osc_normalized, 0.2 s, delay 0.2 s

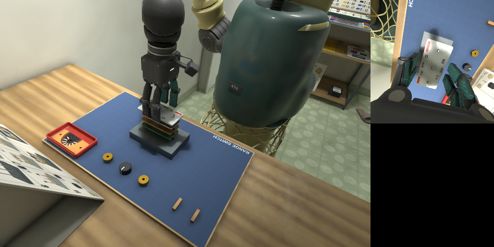R 601 -2 934, 0 0 -100, 98 21 0, 66. Camera 927 346 1291, -59 -47 -65, -68 73 10

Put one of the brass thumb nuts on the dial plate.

[0.167, -0.030, 0.053, 0.002, -0.005, 0.521, 0.21]
